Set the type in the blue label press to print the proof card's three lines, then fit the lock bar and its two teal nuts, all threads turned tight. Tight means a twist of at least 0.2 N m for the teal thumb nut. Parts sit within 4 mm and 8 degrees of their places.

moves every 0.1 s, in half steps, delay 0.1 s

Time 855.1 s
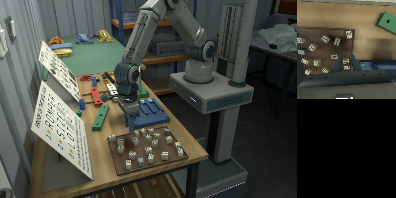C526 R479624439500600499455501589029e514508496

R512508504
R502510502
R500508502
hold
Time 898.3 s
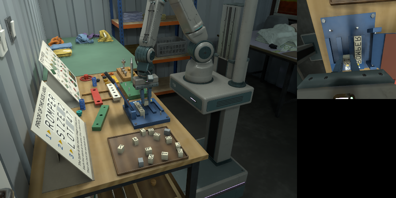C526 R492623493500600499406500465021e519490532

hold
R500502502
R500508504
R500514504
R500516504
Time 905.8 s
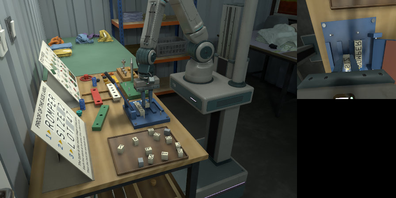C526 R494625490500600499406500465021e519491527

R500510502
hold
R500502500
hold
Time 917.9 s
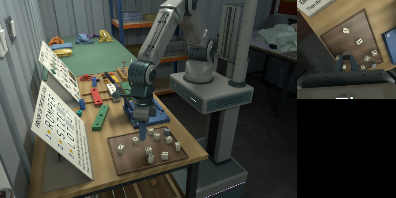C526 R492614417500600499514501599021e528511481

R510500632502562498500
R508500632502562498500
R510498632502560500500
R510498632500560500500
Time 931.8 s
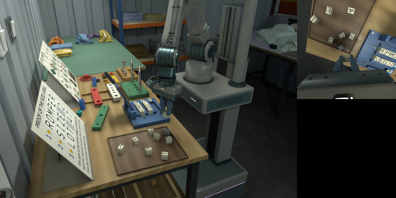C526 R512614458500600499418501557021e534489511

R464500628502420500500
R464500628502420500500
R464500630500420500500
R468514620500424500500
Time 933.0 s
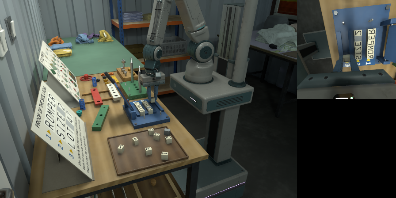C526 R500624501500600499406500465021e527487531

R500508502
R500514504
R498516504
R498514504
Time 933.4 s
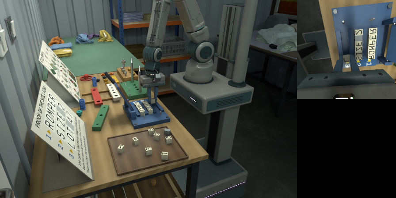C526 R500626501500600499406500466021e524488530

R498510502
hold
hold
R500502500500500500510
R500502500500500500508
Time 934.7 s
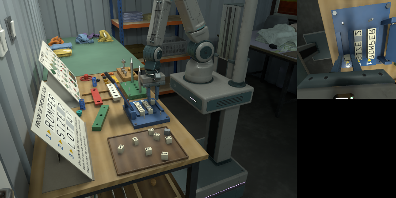C526 R502622498500600499404500471029e529486530

R530490394500538500500
R528500380500542498500
R520500376500542500500
R510500376500542500500
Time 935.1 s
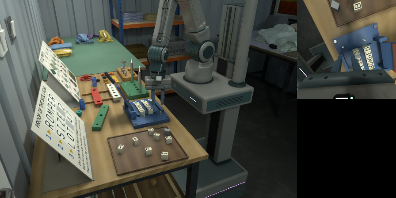C526 R507620479500600500400500495029e530487520

R504500376500542500500
R494500376498542500500
R486502380498540500500
R482514398498536500500
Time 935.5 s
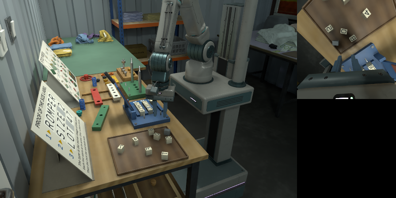C526 R507620450500600500404500528029e528496501

R482524420498530500500
R488528454498518500500
R492524480500508500500
R498514496
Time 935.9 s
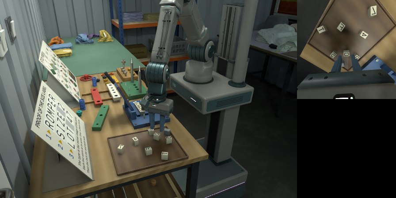C526 R504624436501600499410501545029e526502493

hold
R500500502
hold
R500502500
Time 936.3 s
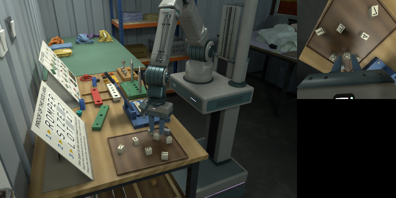C526 R504626435501600500411501545029e525503492

R500508500500502500500
R500516502
R500522502
R500522502
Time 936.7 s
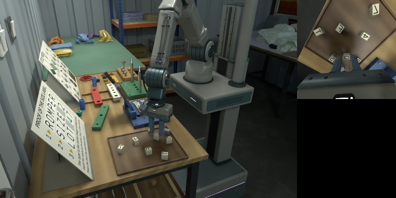C526 R504629436501600500411501546029e525505490

R500514500
R500508500498500502471
hold
R500502500500500500500
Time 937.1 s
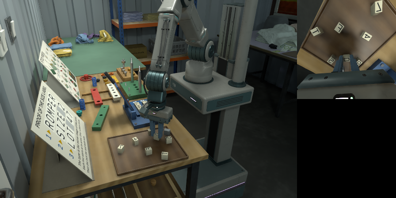C526 R504631436500600499411500546021e525506490

hold
R500500500
R500492500
R500476502500498500500
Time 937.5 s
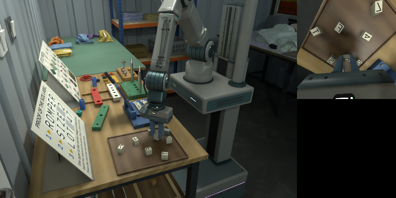C526 R504631436500600499411500546021e525506489

R498446514500488500500
R498422532500472500500
R498426564500450500500
R496448594500430500500
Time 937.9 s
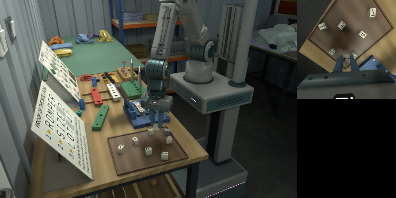C526 R504617442500600499404500528021e527497501

R494474612502420500500
R494490620502420500500
R496500622502436500500
R496502624502456498500
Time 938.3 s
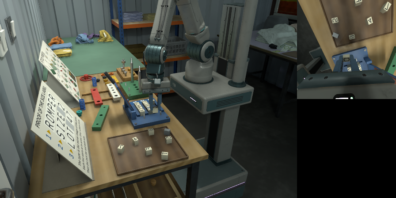C526 R503614463500600499402500479021e528490514

R496502624500478498500
R496506618500492500500
R498526602
R498544578
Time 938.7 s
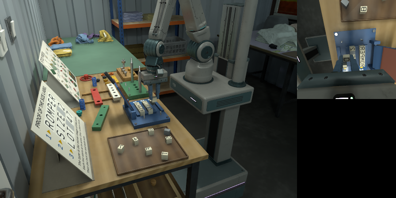C526 R502616491500600499406499465021e532485530

R498546546
R498534522
R500518506
hold
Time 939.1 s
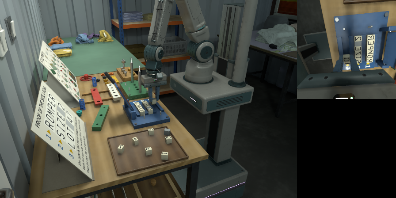C526 R502623497500600499406500465021e528487529

hold
hold
R500504502
R498508502
R498512502
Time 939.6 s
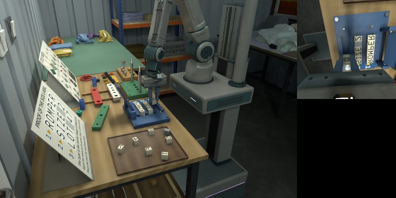C526 R502624497500600499406500465021e527487528

R498514502
R500514504
R500510504
hold
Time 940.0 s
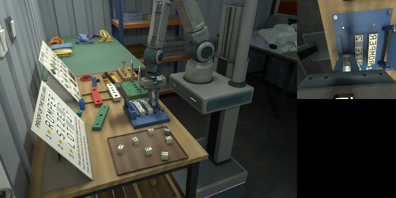C526 R502627497500600499406500465021e524488527

R498504500
hold
hold
R500502500500500500510
R500502500500500500508
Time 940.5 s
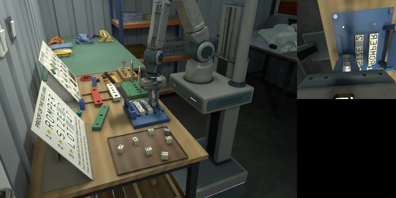C526 R502627498500600499406500465023e524489527

R500502500
hold
R500492498
R500480496
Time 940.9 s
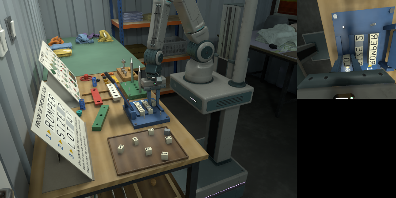C526 R502627498500600499406500465029e524489527

R508470478
R518464450
R528470416
R534486388
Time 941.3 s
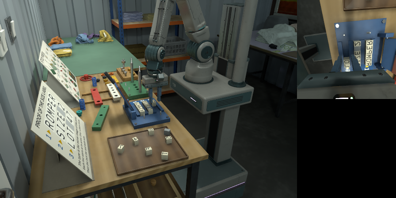C526 R504621491500600499406500465029e528487527

R534498372
R530500366500502500500
R526500366500510500500
R520500364498518500500
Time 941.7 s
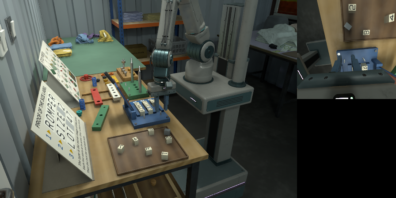C526 R510620464500600500406500466029e528490515

R514500364498526500500
R508500364498534500500
R500500364498538500500
R494500362500538500500
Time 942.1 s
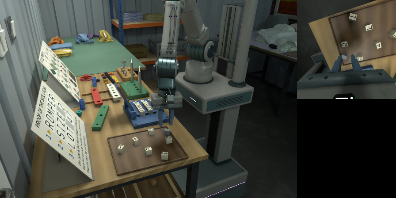C526 R513620432500600500401500490029e527501494

R492506372500534500500
R490516388498532500500
R490524420498524500500
R492528456498514500500
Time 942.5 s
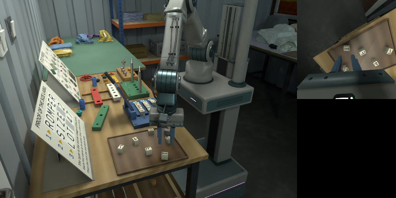C526 R511622410501600500401501511029e527511482

R496522484498506502500
R498510496
hold
hold
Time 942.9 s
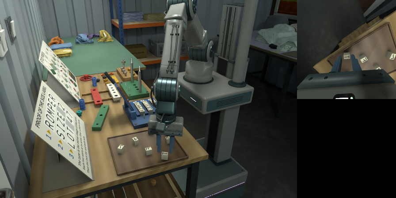C526 R510626407500600499401500515029e527517477

R498500502
hold
hold
R498500502
hold
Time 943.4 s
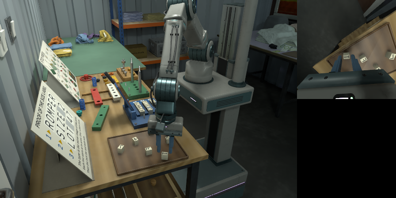C526 R510626407500600499401500515029e527516477

hold
hold
R500508500
R500518502
R500524502
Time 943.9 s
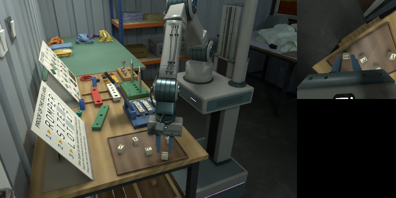C526 R510627407500600499401500515029e526517477

R500522500
R500514500
R500508500500500500471
hold
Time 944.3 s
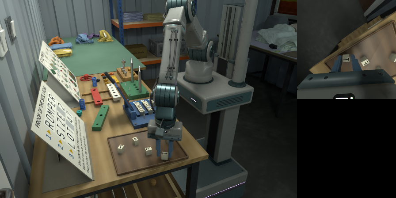C526 R510631407500600499401500515025e526519475

hold
hold
R500498500
R500486500
R500470504
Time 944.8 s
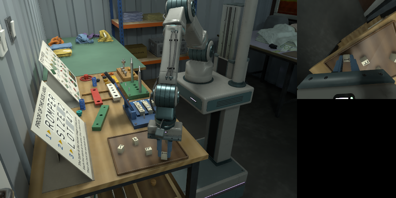C526 R510630407500600499401500515021e526518476

R498438522500496500500
R496416546500492500500
R492426582500486500500
R490456612500480498500
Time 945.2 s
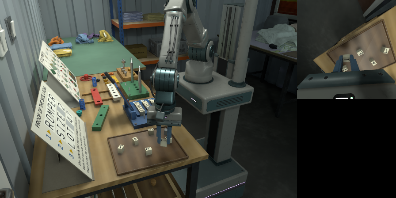C526 R509617413500600499401500511021e527511482

R488482630502478498500
R488494636502478500500
R490500636502478500500
R488500636502478500500
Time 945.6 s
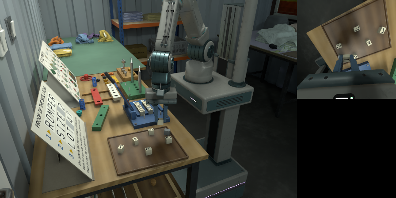C526 R507614444500600499400500494021e528495504

R488500636502478498500
R488500638500478500500
R488500638500478500500
R488504634502478500500
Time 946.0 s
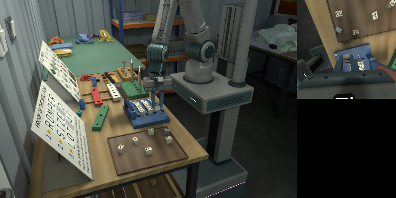C526 R505614469500600499402500480021e530488517

R490524618502480500500
R492542596502482500500
R496546560502488500500
R498536526500494500500
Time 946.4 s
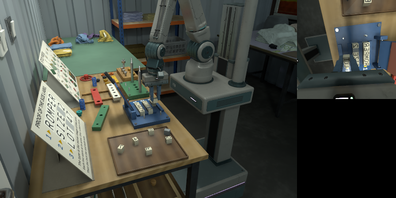C526 R503620492500600499406500466021e531485527

R500520506
R500508502
hold
hold
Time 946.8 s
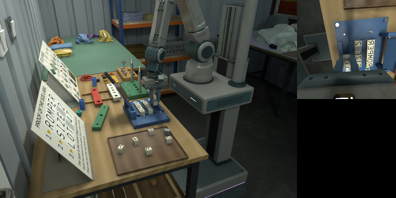C526 R503624493500600499406500465021e528487526

hold
hold
hold
R500498498
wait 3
R500504502
